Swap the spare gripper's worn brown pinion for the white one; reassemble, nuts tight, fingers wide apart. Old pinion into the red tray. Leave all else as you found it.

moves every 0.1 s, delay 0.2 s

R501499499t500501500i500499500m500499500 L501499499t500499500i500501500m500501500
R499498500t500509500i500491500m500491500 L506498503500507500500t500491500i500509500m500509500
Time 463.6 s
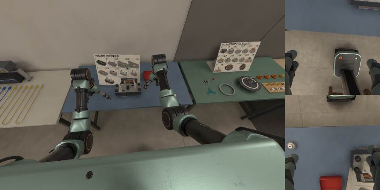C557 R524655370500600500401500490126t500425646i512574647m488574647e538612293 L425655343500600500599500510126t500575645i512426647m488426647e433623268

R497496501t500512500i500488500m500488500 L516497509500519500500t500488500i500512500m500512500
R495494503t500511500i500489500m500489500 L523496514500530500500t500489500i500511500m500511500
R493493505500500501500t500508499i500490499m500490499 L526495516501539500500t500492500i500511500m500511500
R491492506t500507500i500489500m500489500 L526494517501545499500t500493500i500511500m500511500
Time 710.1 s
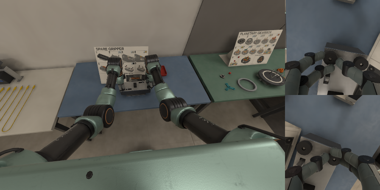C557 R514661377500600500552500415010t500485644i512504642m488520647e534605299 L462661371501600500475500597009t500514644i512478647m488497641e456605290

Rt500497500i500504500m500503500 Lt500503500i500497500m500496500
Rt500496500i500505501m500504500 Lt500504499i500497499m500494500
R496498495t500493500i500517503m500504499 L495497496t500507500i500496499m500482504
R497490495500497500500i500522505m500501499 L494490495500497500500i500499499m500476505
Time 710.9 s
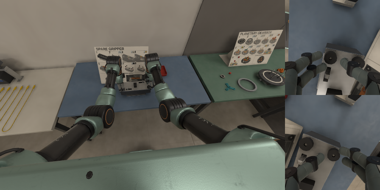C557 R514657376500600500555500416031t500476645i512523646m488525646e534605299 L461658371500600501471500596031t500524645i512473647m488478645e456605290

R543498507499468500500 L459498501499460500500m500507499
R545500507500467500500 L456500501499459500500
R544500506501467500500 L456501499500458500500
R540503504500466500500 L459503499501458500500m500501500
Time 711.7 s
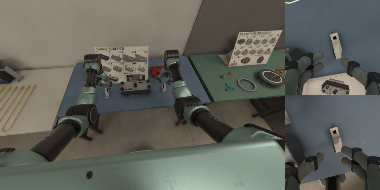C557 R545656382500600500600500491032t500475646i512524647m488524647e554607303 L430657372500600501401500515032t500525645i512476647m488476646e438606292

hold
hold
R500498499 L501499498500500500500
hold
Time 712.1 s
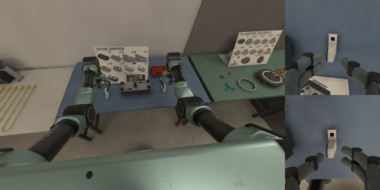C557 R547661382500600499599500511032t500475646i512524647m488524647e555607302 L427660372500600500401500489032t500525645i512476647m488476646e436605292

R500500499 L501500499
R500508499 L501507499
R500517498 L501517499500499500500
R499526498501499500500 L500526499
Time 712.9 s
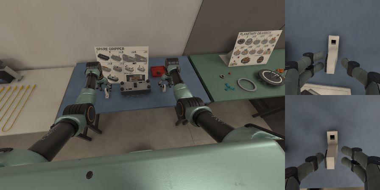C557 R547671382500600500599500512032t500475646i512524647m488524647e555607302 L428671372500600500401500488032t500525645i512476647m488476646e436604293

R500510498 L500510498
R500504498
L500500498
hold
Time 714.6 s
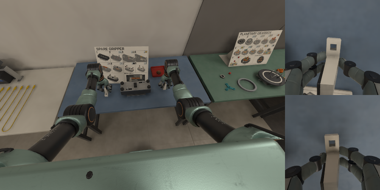C557 R546670382500600500599500511018t500483645i512518647m488518646e554608302 L429670372500600501401500489018t500517645i512483647m488482646e437606292

R458474501 L541474507
R452484501 L548484508
R451493500 L549493507
R454497500 L546497506
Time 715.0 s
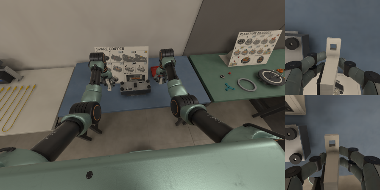C557 R533654383500600501599500511018t500483645i512518647m488518646e546604304 L441654374500600500401500489018t500517645i512483647m488482646e444603294

R463501500 L536500504
R475502499 L525502502
R488501499 L512502500
R497499499 L504499499
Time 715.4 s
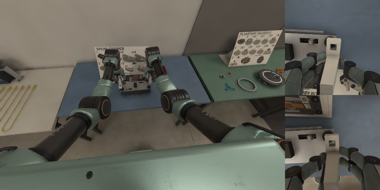C557 R514653383500600500599500511018t500483645i512518647m488518646e535597306 L461653378500600500401500489018t500517645i512483647m488482646e455597298

R500499498
hold
hold
hold
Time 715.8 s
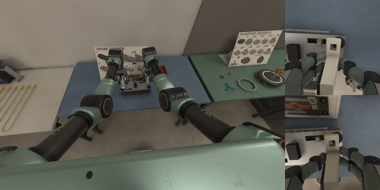C557 R510654383500600500599500511018t500483645i512518647m488518646e534595306 L464653378500600500401500489018t500517645i512483647m488482646e456596298

R490500498500500499500 L509500500
R480502497 L519502501
R481502497 L519503501501499499500
R488503498501500499500 L512503500
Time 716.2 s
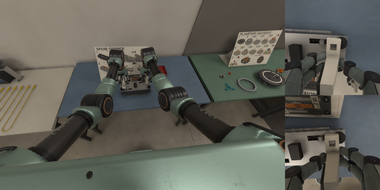C557 R507654383500600500599500511018t500483645i512518647m488518646e533595307 L467654378500600500401500489018t500517645i512483647m488482646e457595298

R494504498 L506504499
R498506498 L502506498
R500507498 L501508498
R501507498 L500508498
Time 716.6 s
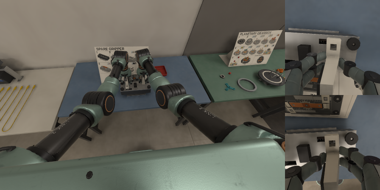C557 R502656383502600501599498511018t500483645i512518647m488518646e530591308 L471656379501600501401501488018t500517645i512483647m488482646e459592300

R502507498 L498506499
R503506498 L496505498
R504505498 L496504498
R505504498 L496504497
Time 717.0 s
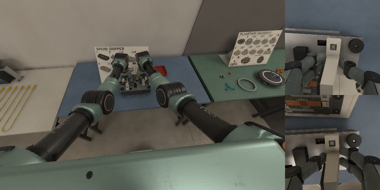C557 R503660383502600500599498511018t500483645i512518647m488518646e530590308 L471660379501600501401501488018t500517645i512483647m488482646e459591300

L497501497
hold
hold
hold
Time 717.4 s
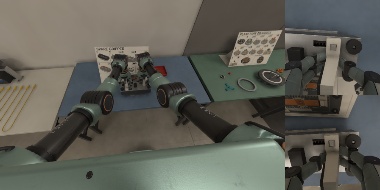C557 R504662383501600501599498511018t500483645i512517647m488518646e531590309 L470662379501600501401501488018t500517645i512483647m488482646e458592301

Rt500513495i500489496m500489496 Lt500488495i500511496m500510497
R502499498t500501500i500500501m500499500 L500499498t500500501i500501500m500501500
Rt500499500i500502500m500501500 Lt500501500i500499500m500499500
Rt500498500i500503500m500503500 Lt500502500i500497500m500497500
Rt500497500i500505500m500504500 L500499498t500503500i500497500m500496500
R502497499t500496499i500507500m500505500 L500497499t500503500i500497500
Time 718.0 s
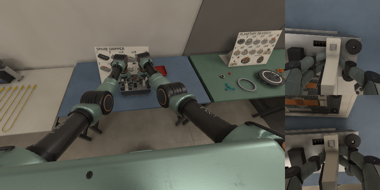C557 R504662383502600501599498511021t500480646i512518647m488519647e531590309 L470662379501600501401501488021t500519645i512481647m488480646e458592300

R502488499t500495499i500508500 L500487499
R502476499t500497500i500508501m500502500 L501476498t500502500i500497500
R501466497i500507501 L501466497t500502500i500498500
R500459496i500501500 L500460497t500502500m500499500
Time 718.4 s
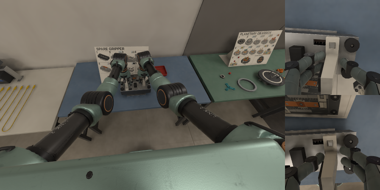C557 R504659383502600501599498511031t500475645i512523646m488524647e531591308 L469658379501600501401501488028t500522645i512478647m488477646e458592300

R501462497i500498500 L499462498500501501500t500502500
R505471497499500500500 L496470497
R516478496 L485478493
R528485495500500501500 L474486489
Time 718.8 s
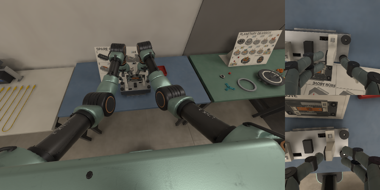C557 R504643383501600501599499511033t500475646i512525647m488524647e530592307 L469643379501600501401501489031t500524645i512476647m488476646e460593299

R536492493 L467492486
R538495492 L465496485499501501500
R532498493 L470498487
R522499495 L479499491
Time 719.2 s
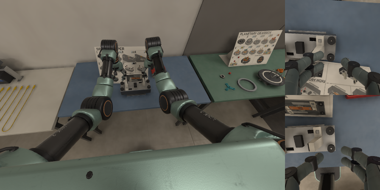C557 R517638381500600501599500511032t500475646i512524647m488524647e534597305 L458638374500600501401501489032t500525645i512476647m488476646e456598297

R512500497 L489499495500500500500
L496499497
hold
hold
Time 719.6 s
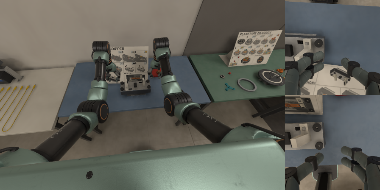C557 R525638380500600501599500511032t500475646i512524647m488524647e540602304 L450638372500600500401500489032t500525645i512476647m488476646e451602295

hold
hold
hold
hold
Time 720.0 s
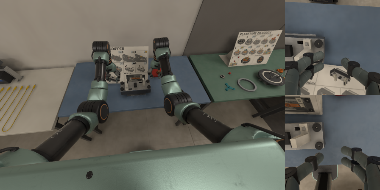C557 R525638380500600500599500511032t500475646i512524647m488524647e540602304 L450638371500600500401500489032t500525645i512476647m488476646e451602294

L500499499
hold
hold
hold
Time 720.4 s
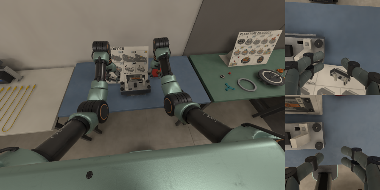C557 R525638380500600500599500511032t500475646i512524647m488524647e540602304 L450638371500600500401500489032t500525645i512476647m488476646e451602294

done
